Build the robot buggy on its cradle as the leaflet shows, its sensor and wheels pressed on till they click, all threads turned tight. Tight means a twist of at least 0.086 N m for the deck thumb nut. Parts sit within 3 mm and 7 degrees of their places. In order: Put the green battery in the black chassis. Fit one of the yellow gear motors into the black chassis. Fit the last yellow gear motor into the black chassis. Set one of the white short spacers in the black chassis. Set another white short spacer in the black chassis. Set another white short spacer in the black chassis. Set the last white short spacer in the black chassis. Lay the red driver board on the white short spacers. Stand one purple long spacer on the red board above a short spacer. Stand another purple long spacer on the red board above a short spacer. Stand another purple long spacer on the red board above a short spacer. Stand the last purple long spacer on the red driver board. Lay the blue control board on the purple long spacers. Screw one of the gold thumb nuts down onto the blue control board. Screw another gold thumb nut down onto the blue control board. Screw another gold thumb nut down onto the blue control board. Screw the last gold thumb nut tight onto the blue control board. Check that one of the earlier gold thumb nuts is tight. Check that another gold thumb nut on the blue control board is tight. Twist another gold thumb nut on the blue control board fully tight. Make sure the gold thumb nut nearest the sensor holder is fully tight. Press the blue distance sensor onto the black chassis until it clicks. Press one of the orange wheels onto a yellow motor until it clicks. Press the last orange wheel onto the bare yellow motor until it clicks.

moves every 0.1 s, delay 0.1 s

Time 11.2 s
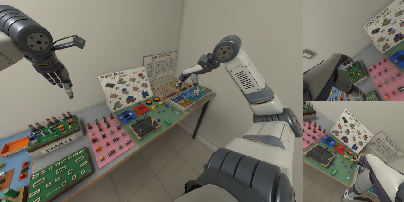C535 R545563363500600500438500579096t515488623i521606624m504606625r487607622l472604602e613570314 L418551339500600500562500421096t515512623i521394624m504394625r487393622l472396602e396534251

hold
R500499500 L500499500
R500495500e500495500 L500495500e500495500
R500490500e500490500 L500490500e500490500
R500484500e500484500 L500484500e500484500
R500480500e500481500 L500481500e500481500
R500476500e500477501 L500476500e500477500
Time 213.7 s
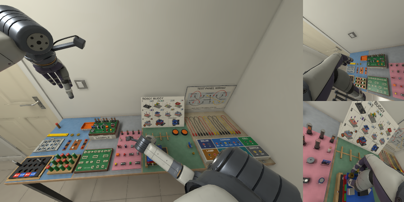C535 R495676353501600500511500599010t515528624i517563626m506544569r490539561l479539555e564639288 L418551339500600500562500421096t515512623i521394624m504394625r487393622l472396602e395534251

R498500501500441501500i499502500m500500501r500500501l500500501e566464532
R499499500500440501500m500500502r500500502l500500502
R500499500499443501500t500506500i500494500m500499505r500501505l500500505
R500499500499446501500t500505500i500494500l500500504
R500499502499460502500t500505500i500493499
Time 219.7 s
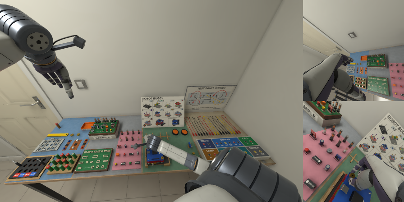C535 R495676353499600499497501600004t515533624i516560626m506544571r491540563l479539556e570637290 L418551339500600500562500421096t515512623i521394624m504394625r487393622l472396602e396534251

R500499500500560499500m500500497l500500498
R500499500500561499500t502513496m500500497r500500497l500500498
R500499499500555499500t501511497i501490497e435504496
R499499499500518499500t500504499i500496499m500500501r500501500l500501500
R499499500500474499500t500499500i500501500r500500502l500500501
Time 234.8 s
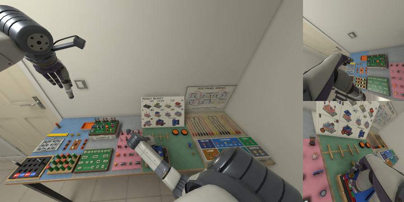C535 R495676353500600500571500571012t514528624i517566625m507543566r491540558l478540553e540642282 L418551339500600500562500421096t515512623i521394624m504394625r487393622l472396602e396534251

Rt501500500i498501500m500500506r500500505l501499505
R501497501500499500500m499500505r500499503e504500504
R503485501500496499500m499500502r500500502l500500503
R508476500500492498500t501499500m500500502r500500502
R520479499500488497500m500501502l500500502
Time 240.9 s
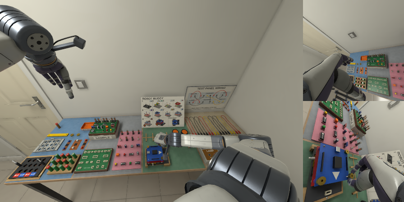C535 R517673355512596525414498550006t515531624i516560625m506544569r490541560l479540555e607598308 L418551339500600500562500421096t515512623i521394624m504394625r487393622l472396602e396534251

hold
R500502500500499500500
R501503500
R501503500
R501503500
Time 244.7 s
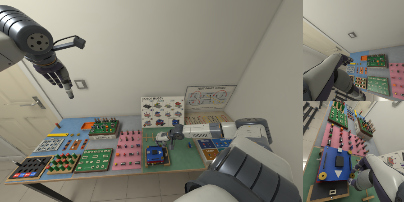C535 R518676355500600500408500540005t515533624i516560625m506543573r490540564l479539558e605586318 L418551339500600500562500421096t515512623i521394624m504394625r487393622l472396602e396534251

R499500499500507500500t501513496i502488496m500500497r500500497e503508492
R499500499500521500500m500500497r500500497l501501497e505525478
R500500499500532500500m500500497r500500497
R500500499501538500500m500500497r500500497l500500498
R500500500501548500500t504512496m500500497r500500497l500500498
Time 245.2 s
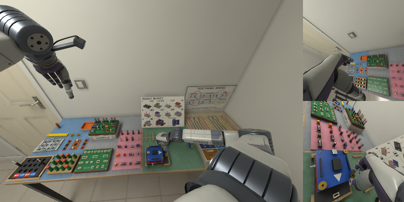C535 R517676355500600500429500571004t513533624i516560625m507544568r490540560l479540554e606599307 L418551339500600500562500421096t515512623i521394624m504394625r487393622l472396602e396534251

R501500501501556500500
R501500501500559500500m500500497r500501498l500501498
R500500500500559500500
R500500500500560499500e431553476
R500500500500560499500m500501498r499501499l500501499
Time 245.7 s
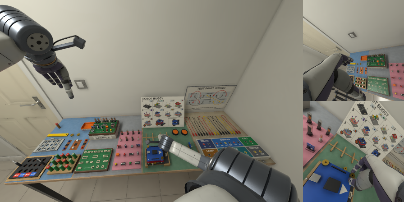C535 R518676355499600500523500597004t515533624i516560625m507544564r491541557l479541552e583632286 L418551339500600500562500421096t515512623i521394624m504394625r487393622l472396602e396534251

R499499500500560499500e425530495
R499499499500546499500t502509498i501493498
R499500499500503499500t500502500i500499500m500499501r501500500l500499500
R500500500500464499500t500499500i500502500r501499501l500499501
R501500499500444499500t500497500i500503500e570473507
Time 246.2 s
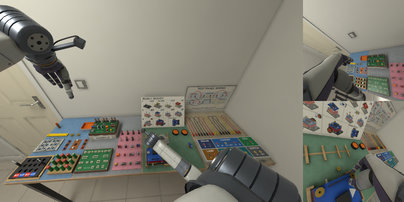C535 R518676355500600500555500583006t515531624i516561625m507544564r491541557l478541551e571638284 L418552339500600500562500421096t515512623i521394624m504394625r487393622l472396602e397534251

R501500499500441500500
R500500500500440500500i500501500
R499500500499440501500m500500502r500500502l501500502e563441531
R498500499499440501500t500499500i499501500m500500505l501499504
R498500499499443501500t501505500i500496500m499500510r499500508l501499507
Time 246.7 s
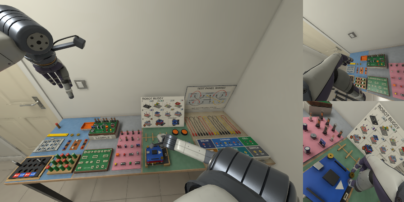C535 R518676355501600500455500590009t515530624i516564625m507543566r491541559l479540554e602613298 L418551339500600500562500421096t515512623i521394624m504394625r487393622l472396602e396534251

R499499499500452501500t500505500
R501499500500461501500i500495500
R501500500499466501500t500501500i500498500
R501500501499486501500t501505499i501493498m500500499r500500499l500500499
R501500500500513500500t501510497i502488496m500500497r500500497l500500497e502517484
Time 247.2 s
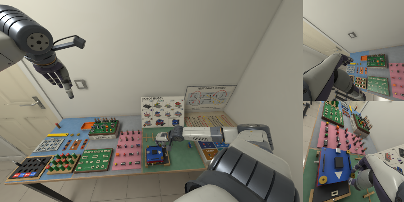C535 R518676355500600500411500546005t516533625i515561626m506543574r490540566l479539559e606589316 L418551339500600500562500421096t515512623i521394624m504394625r487393622l472396602e396534251

R500500498500531500500t500513496i502487496
R501500499500542500500t502513496m500500497r500500497l501500497
R501499501501551500500t503513496i502487496m500500497r500500497
R501499501501558500500m500500497l501501498
R501500501501560500500m500500497r500500497l500500498
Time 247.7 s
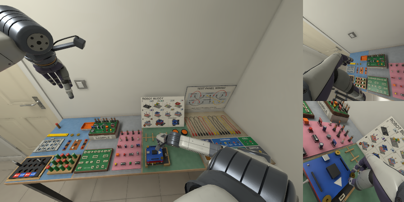C535 R517676355500600500467500594003t514534624i516560626m506544569r490540561l479540555e599618293 L418551339500600500562500421096t515512623i521394624m504394625r487393622l472396602e396534251

R500499501501560500500e436557469
R500499500500560499500m500500497r500501497l500500498
R500499500500560499500
R500499500500561499500m500500497l500501498e423526497
R500499499500535499500t501507498i501493498m500500499l500500499
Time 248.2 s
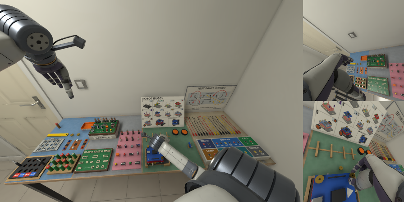C535 R518676355499600500566500575004t515534624i516560626m506544565r490541557l479540552e564640282 L418551339500600500562500421096t515512623i521394624m504394625r487393622l472396602e396534251

R500499500500490499500t500501500i500501500m500500502r500499501l500500501
R502500500500456499500t500498500i500502500m500500502
R502499500500444500500t500496500i500504500e571472507
R501499500500441500500
R500499500500441501500e570450524
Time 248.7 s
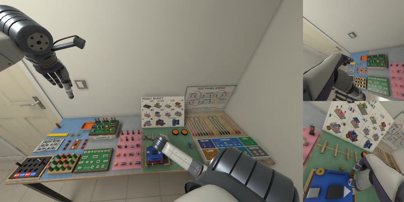C535 R518676355501600500511500599010t515530624i516564626m506544567r490540558l478540553e585631286 L418551339500600500562500421096t515512623i521394624m504394625r487393622l472396602e395534251

R498500500500440501500i499501500m500500502r500500502l501499502
R498500500500440501500m500499505l501498503
R499499500500445501500t500506500i500494500m500500507r500500507l500499506
R501499500499454501500t500505500l500500505
R500499501499461501500t500505500i501493500
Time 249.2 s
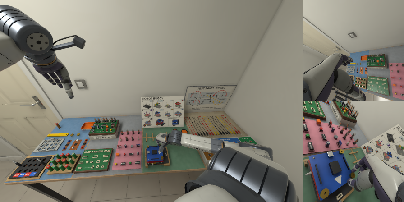C535 R517676355501600500424501565006t515533625i515564627m506544573r490540565l479539559e607599308 L418551339500600500562500421096t515512623i521394624m504394625r487393622l472396602e396534251

R500499500499473501500t500501500i501494499m500500501
R499499499500499501500t500506498i502488497m500500499l500500499e501501498
R499499497500524501500t500511497i503484495m500500497r500500497l501500497e501534470
R500500497500538500500t501514495i503483494
R501499498500548500500i503483494m500500497r500500497l501501497
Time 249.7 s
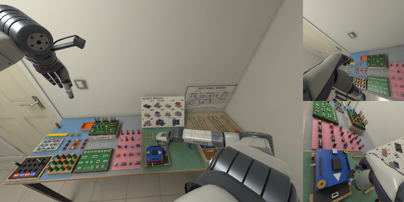C535 R517676355500600500428500569004t513534624i515561626m506544572r490540564l479539557e606602305 L418551339500600500562500421096t515512623i521394624m504394625r487393622l472396602e396534251

R500499499500556500500m500500497r500500497l501500497
R500499500501561500500m500500497r500500497l500500498
R500499500501556500500m500500497r500500497l500500498
R500498499501536500500i502486495m500500497r500500497l500500498
hold
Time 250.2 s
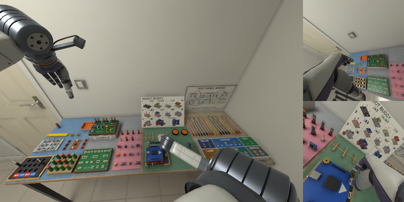C535 R518676355500600500507500600004t513534624i516560626m506544567r491540559l479539554e586631283 L418551339500600500562500421096t515512623i521394624m504394625r487393622l472396602e396534251

Rm500500497r499501498l500501498
hold
Ri502487496m500500497
R500499500500504500500t501507499i501492498m500501498r500501499l500501499
R500499501500522500500t501505499i501493498m500501500r500502500l500501500e474514497
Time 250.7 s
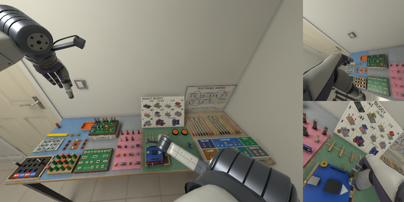C535 R518676355500600500511500599004t514534624i515561626m507545563r490541557l478541552e584632283 L418551339500600500562500421096t515512623i521394624m504394625r487393622l472396602e396534251

R500499501500543500500m500500501
R500499500500556500500t502507498m500499502r500501501l500500501
R499499500500554499500t502507498i501494498e431518500
R499499500500517499500t500503499i500498499m500501500
R500499500500475499500t500499500i500501500m500501499r500500499l500500499
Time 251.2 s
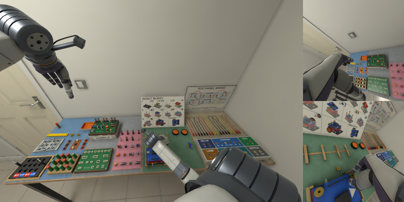C535 R518676355500600500571500570005t514533624i515562626m507544565r490542558l478541552e560641280 L418551339500600500562500421096t515512623i521394624m504394625r487393622l472396602e397534251

R503500500500448499500t500496501i500502500e567480503
R502499499500442500500t500494500i500504499
R501500499500441500500i500503500e574459518
R499500500500440500500t500498500m500500502r500499502l500500501
R499500501499441501500t501500500l500500503
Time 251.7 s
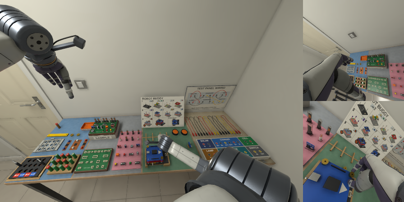C535 R517676355502600501481500598013t514527624i515566626m507545564r490542557l478541552e594625288 L418551339500600500562500421096t515512623i521394624m504394625r487393622l472396602e396534251

R499499500499442501500t501506500i500494500m499498510r500498509l501498508e548428551
R501499500500449501500t501506500i500493499
R501499501500457501500t501505500i501492499
R501499501499463501500t500504500i500498499
R500499500499485501500t500502499i501493498e500481516
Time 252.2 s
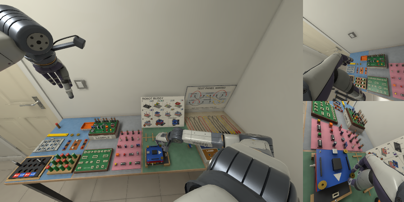C536 R517676355501600501413501550007t516532625i515565627m506543574r490540566l479539559e606593312 L418551339500600500562500421096t515512623i521394624m504394625r487393622l472396602e395534251

R499500498499513501500t500507498i502488497m500501499r500501498l500500499e501520481
R500500497500532501500t500511496i502486496m501500497r500500497l501500497
R501499499501543500500t502514496i502487496r500500497
R501500501500552500500t504513496m500500497r500500497l501501497
R501500502500558500500i502486495m500500497r500500497
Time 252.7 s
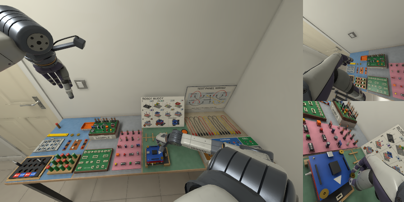C535 R517676355500600500449500586003t513534624i515561626m507543571r490540563l479540556e602615294 L418551339500600500562500421096t515512623i521394624m504394625r487393622l472396602e395534251

R501499501501561499500m500500497r500500497l500500498
R501499500501561499500m500500497r500500497l500500498
R500499500500561499500e425542482
R500499500500561499500m500500497r500501497l500501498
R500499500500559499500t501511497i502487496e428519505
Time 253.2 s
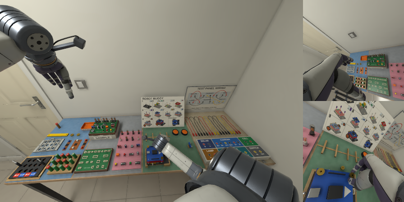C535 R518676355499600500551500586004t515533624i516560625m507544567r490540559l479540553e568640279 L418551339500600500562500421096t515512623i521394624m504394625r487393622l472396602e396534251

R499499500500530499500t501506498i501494498m500500499r500500499
R500499500500486499500t500501500i500501500m500500502r500499502l500499501e521494505
R501499500500453499500t501498500i500502500m500500502
R502499500500443500500t500496500i499504500r500500501e574473508
R501500500500440500500i500503500
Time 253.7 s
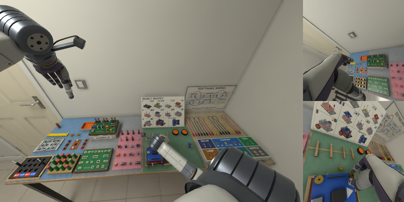C535 R518676355501600500529500596008t516531624i515563626m507544568r491540559l478540554e577636282 L418551339500600500562500421096t515512623i521394624m504394625r487393622l472396602e396534251

R499500500500441501500
R498499501500441501500i500501500m500500502r500500502l500500502e563441536
R498499500499441501500t500501500i500498500m500500505r500500504l500500505
R499499500499446501500t499505500i500494500m499500506r500500507l501499506
R500499501500455501500
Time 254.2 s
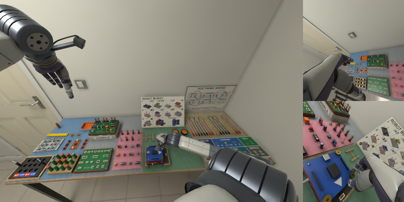C535 R517676355501600500433501574009t515530624i515564626m507543572r491540563l479539558e605606302 L418551339500600500562500421096t515512623i521394624m504394625r487393622l472396602e396534251

R500499501500461501500t500505500i500498499
R500499500499477501500t500501500i501494499m500500501
R500499499499506501500t500505498i502489497m500500499r499500499l500500499e501509490
R499500497500528501500t500509497i502484496m500500497r500500497l500500497
R501500497500542500500t501514495i503482494r500500497
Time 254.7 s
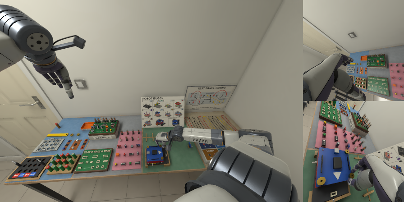C536 R517676355500600500421500562006t514532624i515563626m506544573r490540565l479539559e607600306 L418552339500600500562500421096t515512623i521394624m504394625r487393622l472396602e396534251

R501499499500551500500t502513496m500500497r500500497l501500497
R501499500500558500500m500500497r500500497l501501497
R501499501501560500500m500500497r500500497
R500499500501561499500m500500497r500500497l500500498
R500499500501560499500i502486496m500500497r500500497l500500498e425544479
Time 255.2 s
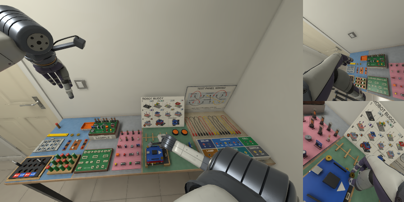C535 R518676355500600500505500600004t514534624i516560626m506544568r491540560l479540555e585632281 L418551339500600500562500421096t515512623i521394624m504394625r487393622l472396602e396534251

R500499500500561499500
R500499500500561499500m500500497r500501498l500501498e426522502
R500499500500541499500t501507498i501493498m500500499r500500499l500500499
R500499500500495499500t500501500i500500499m500500501r500500501l500500501e510497504
R501499500500459500500t501498500i500502500
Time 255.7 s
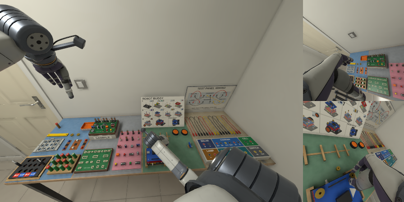C535 R518676355500600500566500575005t513533624i515561626m506544566r491540558l479540553e562641279 L418551339500600500562500421096t515512623i521394624m504394625r487393622l472396602e397534251

R502499500500444500500t501496500i500503499e573475506
R502499500500442500500t500496500i500503500
R500499500500442500500e572454523
R499499500500442501500t499500500
R499500501500440501500t500501500i499501500m500500501r500500501
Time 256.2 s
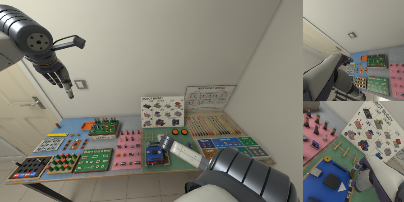C535 R517676355501600500470500595011t514529624i515565626m506544567r491540559l479540554e597622290 L418551339500600500562500421096t515512623i521394624m504394625r487393622l472396602e396534251

R500500501500446501500t501505500i500493499m500499507r499500507l500499506
R501499501500455501500
R501499501499460501500i501496500
R500499501499472501500t501500500i501496499
R500499499499499501500t501504499i502490497m500500499r500500499l501500499e501500498
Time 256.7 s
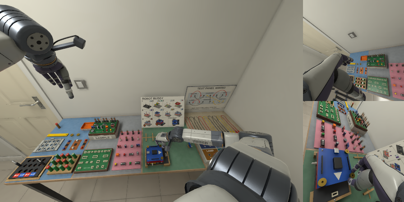C536 R517676355501600500412501547008t515532624i515565627m506543574r490540566l478539560e606593312 L418551339500600500562500421096t515512623i521394624m504394625r487393622l472396602e396534251

R499499498500525501500t500509497i502485496m500500497r500500497l501500497e500537466
R500499497500540500500t501513496i503484495
R501499499500550500500t502513496m500500497r500500497l501500497
R501499500500557500500m500500497r500500497
R500499501501561500500m500500497l501501498
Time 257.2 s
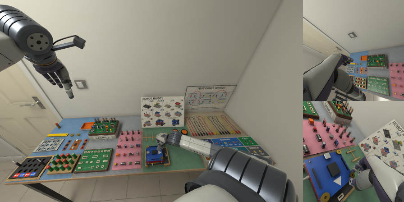C535 R517676355500600499460501592003t514534623i516561626m506543570r490540562l479539556e598619290 L418551339500600500562500421096t515512623i521394624m504394625r487393622l472396602e395534251

R500499500501555499500t502510497m500500497r500500497l500500498
R500498500501533499500m500500497l500500498
Rt503510497m500500497r500501497l500500498
hold
R501499500500502500500i501488496m500501497r500501498l500501498
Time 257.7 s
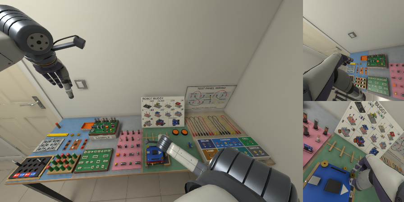C535 R518676355500600500509500600003t514534624i516560625m507543565r490540558l479539553e583633280 L418551339500600500562500421096t515512623i521394624m504394625r487393622l472396602e396534251

Rt502506499i500492498r500501498
Rt501503499i500495498m500501499r500502499l500501500
R500499501500517500500m500500501r500502500
R501499501500540500500t501504499m500500502r500501501e451522493
R500499500500554500500t502506499i501495499r500500501l500500501
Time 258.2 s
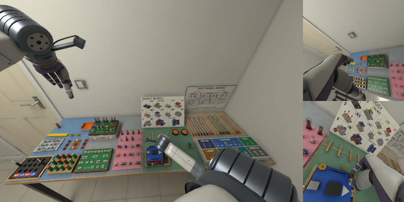C535 R518676355500600500534500594005t514532624i516560625m507544564r490542557l478541552e573638279 L418551339500600500562500421096t515512623i521394624m504394625r487393622l472396602e395534251

R499499500500558499500
R499499499500527499500t500503499i500498499
R499500500500481499500t500499500i500500499m500500499r500500499l500500499e525495500
R502500500501451500500t500496500i500501499
R503499499500442500500e576473507
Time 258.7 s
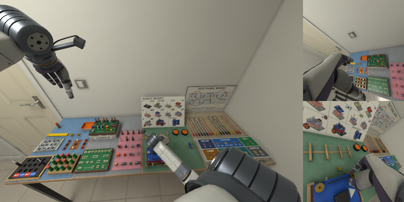C535 R518676355501600500546500589007t515531624i516562625m507544564r490542557l478541552e569640278 L418551339500600500562500421096t515512623i521394624m504394625r487393622l472396602e396534251

R501499499500441500500
R499500500500441500500m500500501r500500501l501500501
R498500500499441501500m500500502e566442538
R499500500499440501500t501502500i500501501m500499507r500499507l501499506
R500500500499446501500t501504501i500502501m499499509r500498508l500499507
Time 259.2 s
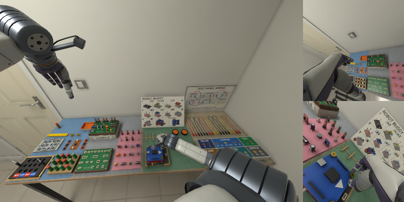C535 R518676355502600500446501584009t515530624i516564625m507544567r490541559l479540554e602614295 L418551339500600500562500421096t515512623i521394624m504394625r487393622l472396602e396534251

R501499500499455501500t500504500l500499506
R500499500499461501500t500505500
R500499501500482501500t500505500
R500499500500512501500t500502500i501494499e501514485
R500500498500533501500t500507498i501490498m500500499r500500499l500500499
